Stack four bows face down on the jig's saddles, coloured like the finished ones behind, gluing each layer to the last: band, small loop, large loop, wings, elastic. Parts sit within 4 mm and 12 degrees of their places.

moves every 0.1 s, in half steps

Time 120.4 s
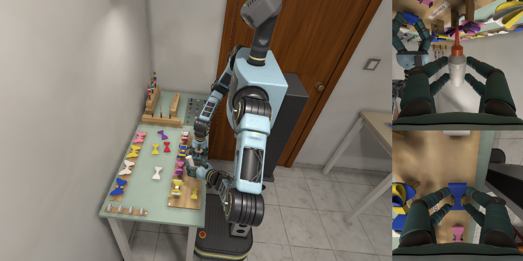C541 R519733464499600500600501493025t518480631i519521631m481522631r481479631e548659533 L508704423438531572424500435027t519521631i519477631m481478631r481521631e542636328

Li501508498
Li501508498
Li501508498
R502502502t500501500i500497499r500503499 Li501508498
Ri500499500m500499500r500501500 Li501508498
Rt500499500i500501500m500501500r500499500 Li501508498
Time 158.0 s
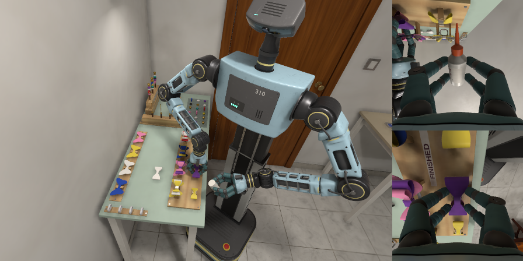C541 R517728434499600501600501491025t518479631i519520631m481520631r481479631e476647492 L536704391405531497504501400027t519521631i519477631m481478631r481521631e647649362

R502508502 Li502507498m501507498
R500516502 Li502507498m501507498
R500522502e497502492 Li502507498m501507498
R500522502e495500491 Li502507498m501507498
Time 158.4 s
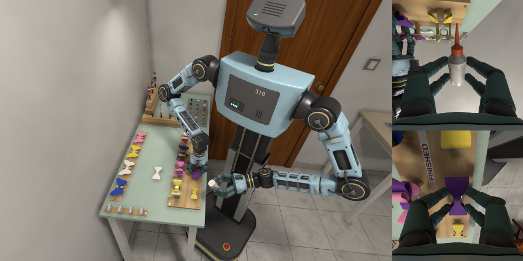C541 R517730434499600501600501491025t518479631i519520631m481520631r481479631e476647491 L536704391405531497504500400027t519521631i519477631m481478631r481521631e647648362

Li502507498m501507498
Li502507498m501507498
R502502500 Li502507498m501507498
Li502507498m501507498
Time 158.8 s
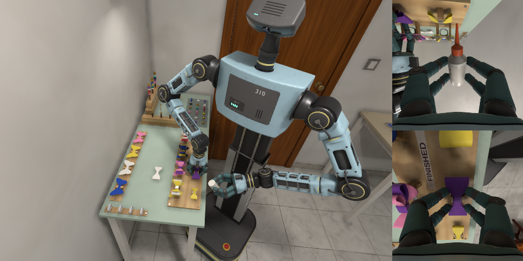C541 R517732434499600501600501491025t518479631i519520631m481520630r481479631e475647490 L536704391405531497504501400027t519521631i519477631m481478631r481521631e646648362

Li502507498m501507498
Li502507498m501507498
Li502507498m501507498
Rt500501499i500498499m500499500r500502499 Li502507498m501507498
Rt500499500i500499500m500499500r500499500 Li502507498m501507498
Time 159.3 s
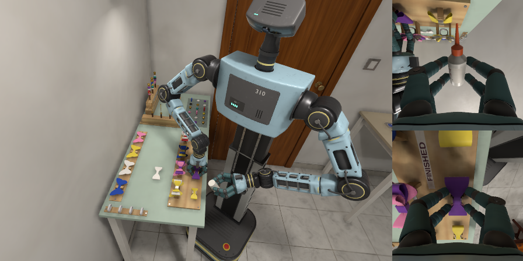C541 R517732434499600501600501491025t518478631i519520631m481520630r481479631e476647490 L536704391405531497504500400027t519521631i519477631m481478631r481521631e646648362

Rt500498500i500502500m500502500r500498500 Li502507498m501507498
Rt500496500i500505500m500504500r500496500 Li502507498m501507498
Rm500504500 Li502507498m501507498
Rt500498500i500505500r500497500 Li502507498m501507498
